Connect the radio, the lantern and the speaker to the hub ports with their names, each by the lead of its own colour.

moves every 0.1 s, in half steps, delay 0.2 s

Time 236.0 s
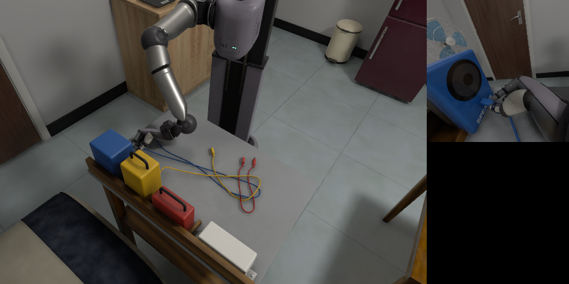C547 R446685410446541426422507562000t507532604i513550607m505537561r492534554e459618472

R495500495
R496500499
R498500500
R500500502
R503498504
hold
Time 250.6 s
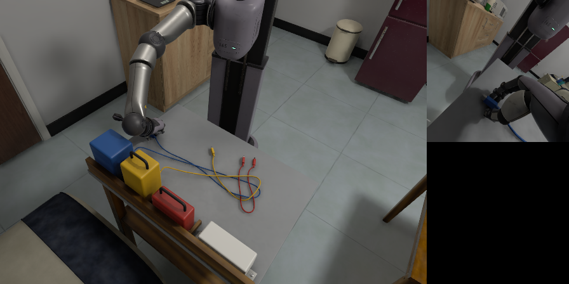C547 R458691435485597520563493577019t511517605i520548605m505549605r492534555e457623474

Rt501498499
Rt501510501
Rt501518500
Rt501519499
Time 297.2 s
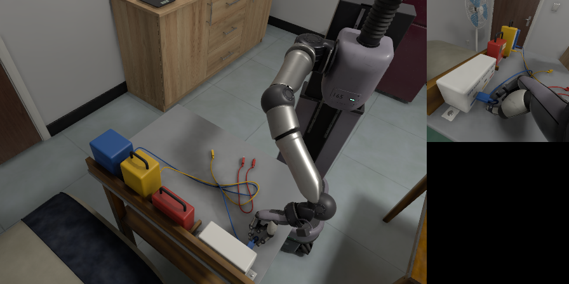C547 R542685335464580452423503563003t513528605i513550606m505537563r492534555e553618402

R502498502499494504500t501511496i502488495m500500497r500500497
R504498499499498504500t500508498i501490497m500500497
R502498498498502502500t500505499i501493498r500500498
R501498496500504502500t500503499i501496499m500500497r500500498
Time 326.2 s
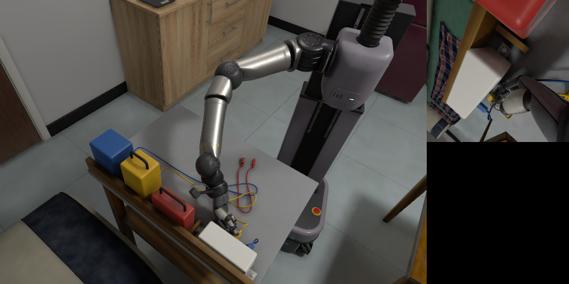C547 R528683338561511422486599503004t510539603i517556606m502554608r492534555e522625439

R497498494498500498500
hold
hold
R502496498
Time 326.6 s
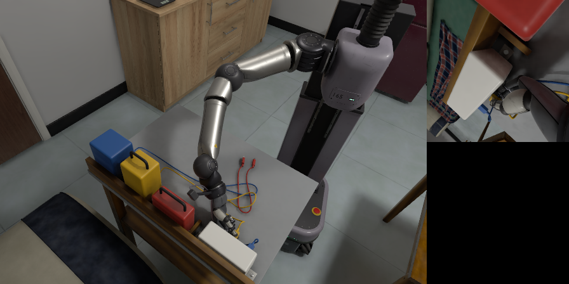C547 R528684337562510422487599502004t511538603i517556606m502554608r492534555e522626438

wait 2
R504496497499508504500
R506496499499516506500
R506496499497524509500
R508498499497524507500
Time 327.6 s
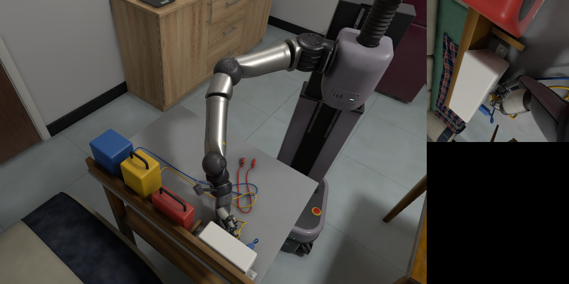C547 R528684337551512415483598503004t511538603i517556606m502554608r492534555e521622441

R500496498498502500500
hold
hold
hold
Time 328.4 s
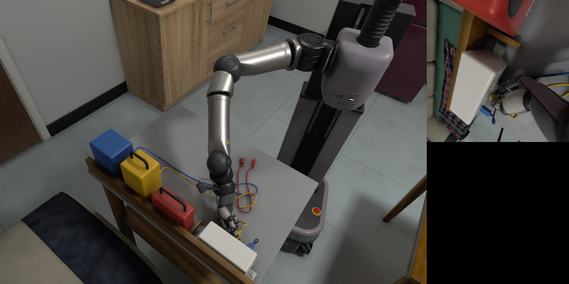C547 R529684337546512412483598504004t511538603i517556606m502554608r492534555e520621441

R499496494503502506500
R497496494498502500500
hold
hold
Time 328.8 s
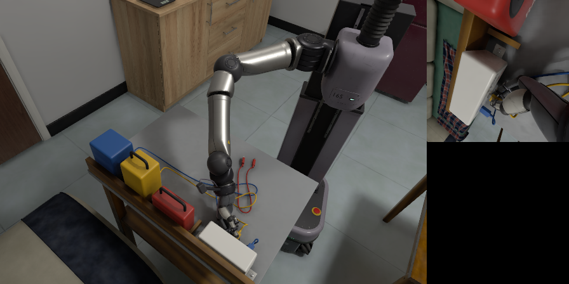C547 R529684337546514412481598506004t510538603i517556606m502554608r492534555e521620440

hold
hold
R499496496500500502500
R500498498
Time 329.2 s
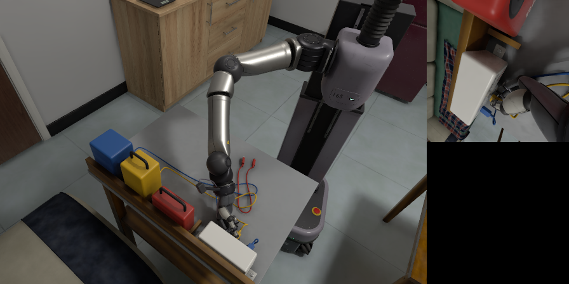C547 R528684337546512412482598504004t510538603i517556606m502554608r492534555e521621440

R501496496505500507500
R501496496508500513500
R501494496511500516500
R499496496509500515500
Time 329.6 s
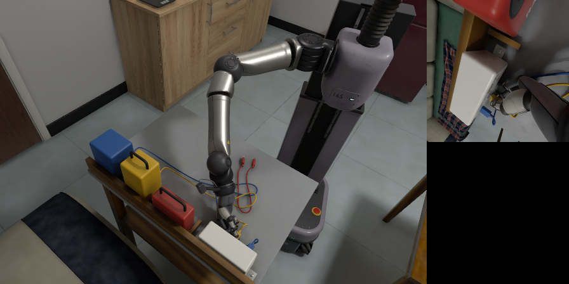C547 R528684337546514412481598505004t510538603i517556606m502554608r492534555e521620440

R499496496506500509500
hold
hold
hold
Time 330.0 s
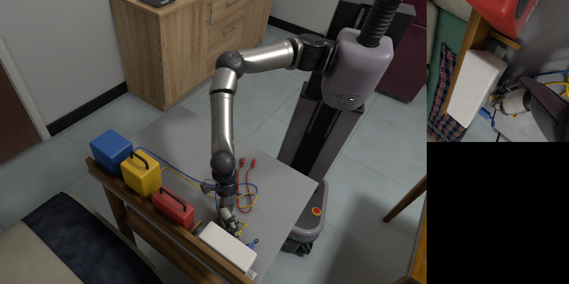C547 R528684336545522413474596511004t510539603i517556606m502554608r492534555e522615437

R500498498498500498500
R500498500495500495500
R500498500492500491500
R500498500492500489500
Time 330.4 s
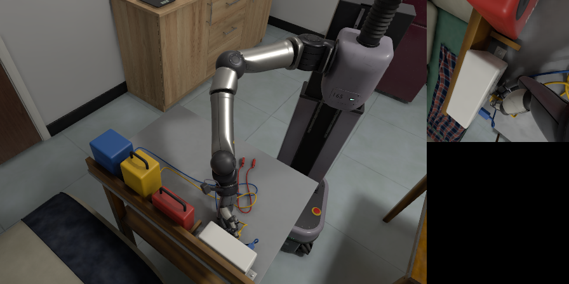C547 R528684336545522413474596511004t510539603i517556606m502554608r492534555e522615437

R500496500492500491500
hold
R500496500495500497500
R498496498
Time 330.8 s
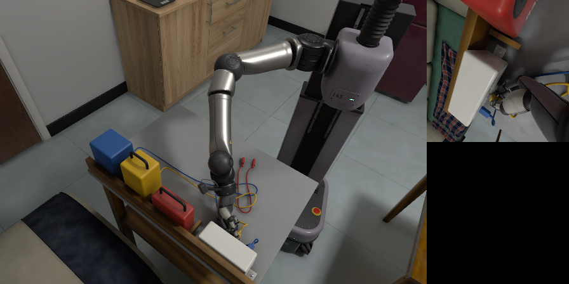C547 R528684337546517413479597507004t510538603i517556606m502554608r492534555e521618439

R498496498498500498500
R497496496
hold
R499496494
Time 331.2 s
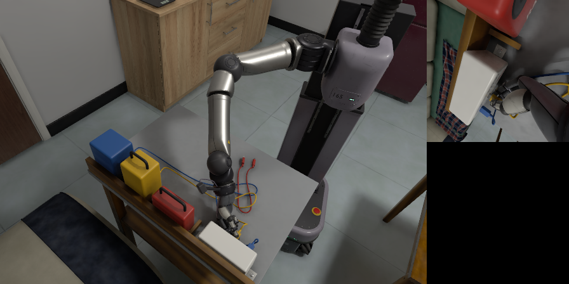C547 R528684337546514413480598506004t511538603i517556606m502554608r492534555e521620440

hold
hold
hold
R500496498498502500500
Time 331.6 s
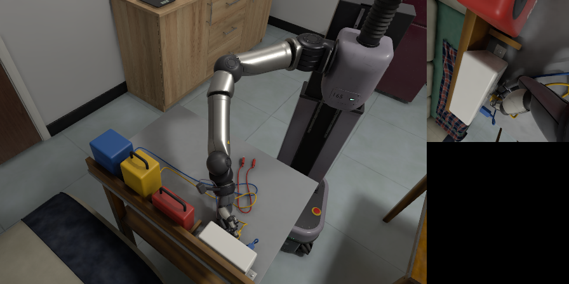C547 R528684337547514413481598506004t510538603i517556606m502554608r492534555e521620440

R500496500496502499500
R502496502
hold
R504496501498500498500
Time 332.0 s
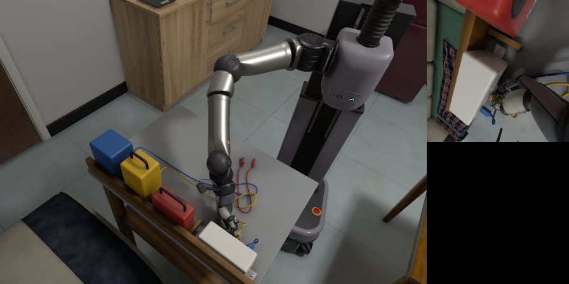C547 R528684337546513412481598505004t510538603i517556606m502554608r492534555e521620440

hold
hold
hold
R500498500
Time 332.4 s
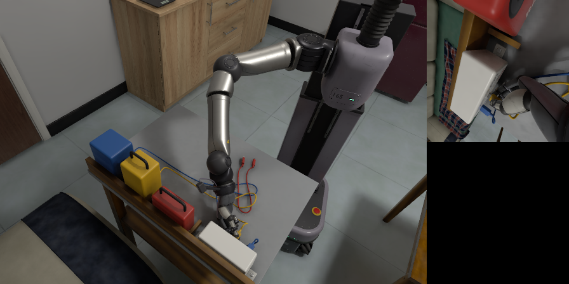C547 R529683337546512412482598504004t511538603i517556606m502554608r492534555e520620441

hold
R500498498498500498500
hold
R499496496500500502500
R499494496503500504500
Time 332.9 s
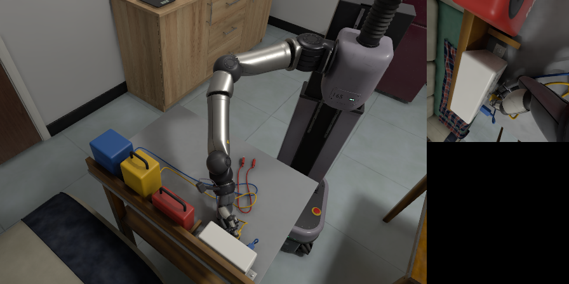C547 R528684337546512412483598504004t511538603i517556606m502554607r492534555e520621441

hold
R499496496
R497496494
R497496494498502498500
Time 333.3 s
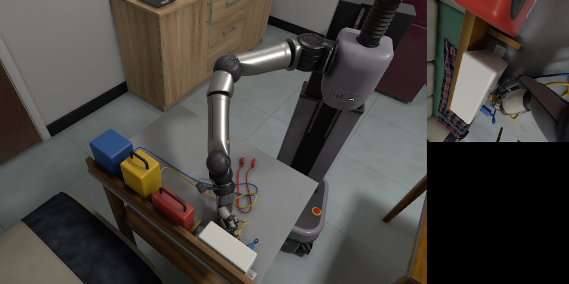C547 R528683337547513412482598505004t511538603i517556606m502554607r492534555e520620441

hold
hold
hold
R499496496
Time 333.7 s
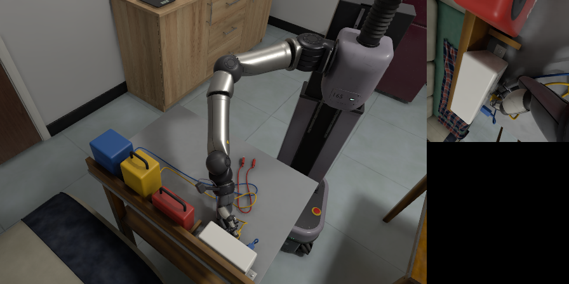C547 R528683337546512412483598505004t511538603i517556606m502554607r492534555e520621440

R502498498498502500500
R502498498495502497500
R502500498492502491500
R500500498487502486500
R498500498487502484500
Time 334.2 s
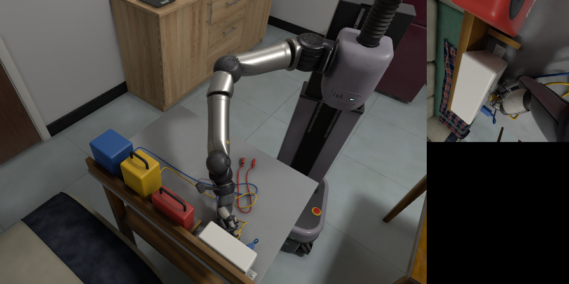C547 R528683337546511412483598504004t511538603i517556606m502554607r492534555e520621441

hold
hold
R499496496498500498500
hold
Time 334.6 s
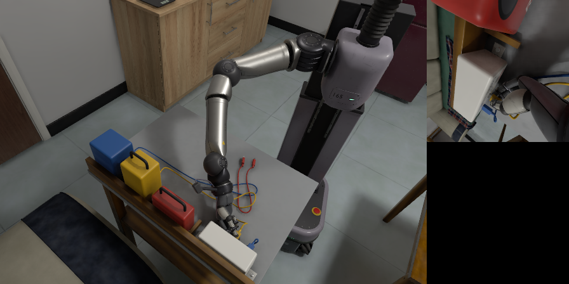C547 R528684337546503411491600498004t511538603i517556606m502554608r492534555e520626443

hold
hold
R502496498503504506500
R502496498506506511500
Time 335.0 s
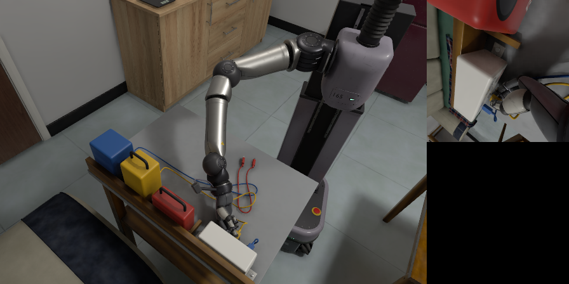C547 R528684337546502411492600498004t511538603i517556606m502554608r492534555e520627443

R502496498508506513500
R502496498508506511500
R502496498506504511500
R502496498506504509500
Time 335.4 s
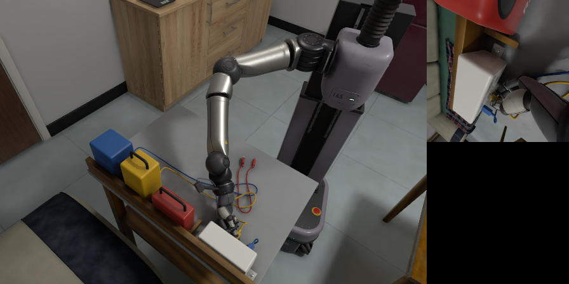C547 R528684337544507410487599502004t511538603i517556606m502554607r492534555e520623442

R502496498506502509500
R500496498505502507500
R500496498505502507500
hold
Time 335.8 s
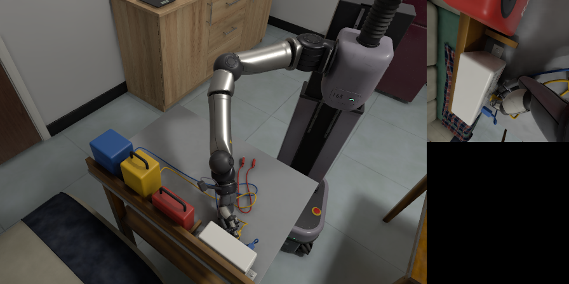C547 R528684337542513410482598505004t511538603i517556606m502554607r492534555e520619440

R499496496
R499498496498500498500
R499498496495500495500
R497498496493500493500
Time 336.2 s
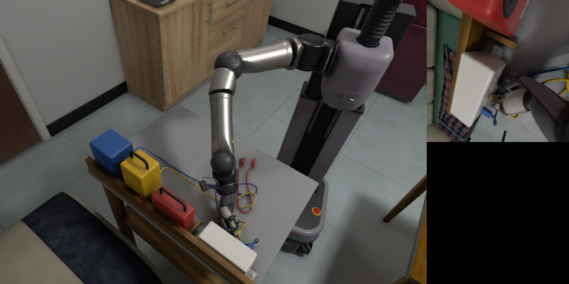C547 R528684337541515410480598507004t511538603i517556606m502554607r492534555e521616439

hold
hold
hold
hold
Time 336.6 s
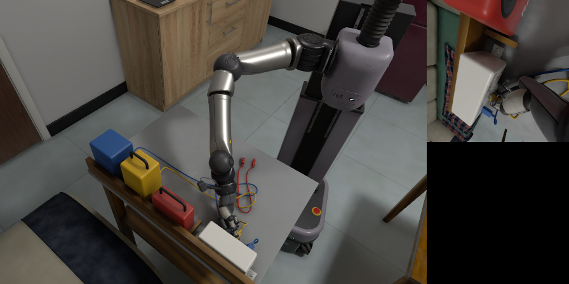C547 R528684337542511410483598505004t510538603i517556606m502554608r492534555e520619440

R500496498
R500498500498500502500
R500498500497500505500
R502498502497500505500
R502498502494500503500
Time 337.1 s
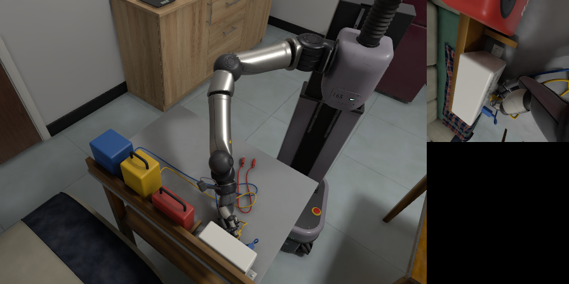C547 R528684337542511410483598504004t510538603i517556606m502554608r492534555e520619441

R500498500494500501500
R500498500494500501500
R500498500494500501500
R500498500496500503500
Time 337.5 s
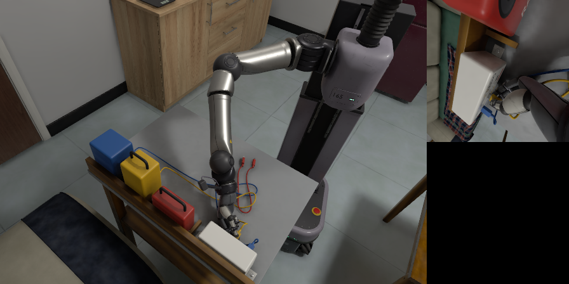C547 R528684337542510410481598502004t511538603i517556606m502554607r492534555e520620441

R500498500499500504500
R500496498501500504500
hold
hold
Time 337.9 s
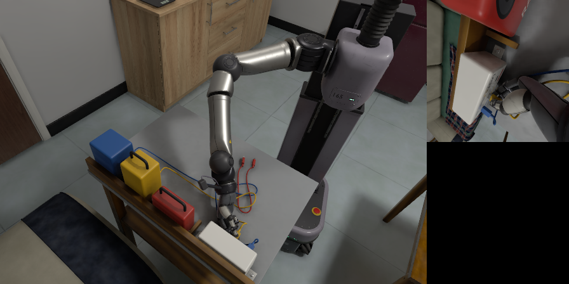C547 R528684337542508410480598500004t511538603i517556606m502554607r492534555e520620442

hold
R502498498500502498500
R501498496499504496500
R501496496499506496500
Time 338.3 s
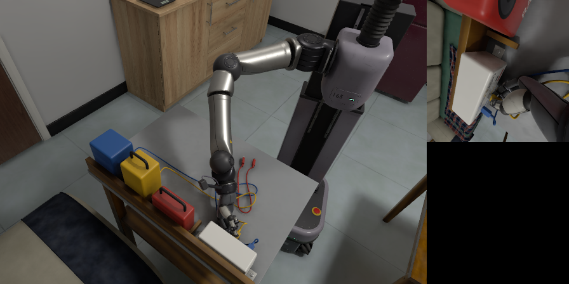C547 R528684337542509410480598501004t511538603i517556606m502554607r492534555e520620442

hold
R499496494502504502500
R499496494503502504500
R499496494505502505500
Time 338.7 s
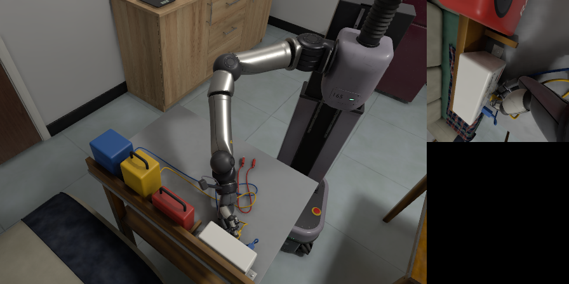C547 R528684337540508409482598501004t511538603i517556606m502554607r492534555e520620441

R499496494503500506500
R497496494
R497496494498500500500
R497496494498502498500
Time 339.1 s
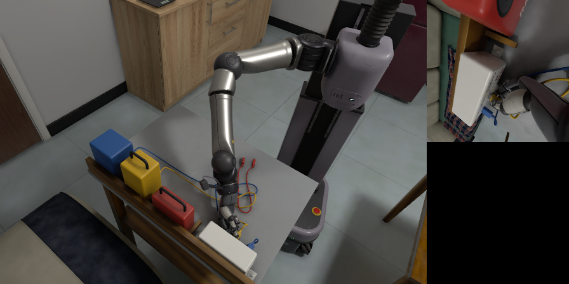C547 R528684337539512409480598504004t510538603i517556606m502554607r492534555e521617440

R497496494497502496500
R497496494
hold
hold
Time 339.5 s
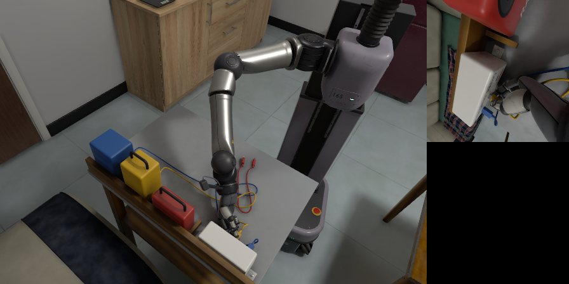C547 R528684336539511409480598503004t510538603i517556606m502554607r492534555e520618440

R499496494498500500500
hold
hold
R497496496
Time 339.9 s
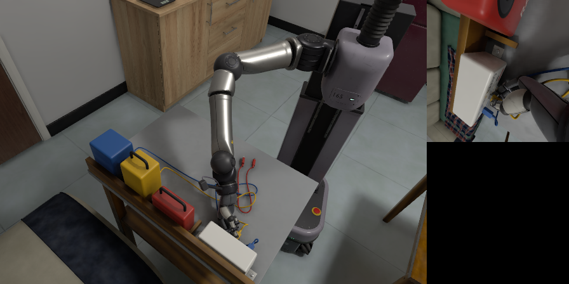C547 R528684336539510409481598503004t510538603i517556606m502554607r492534555e520619440

hold
R499496496
R501496496
R502496498498500500500
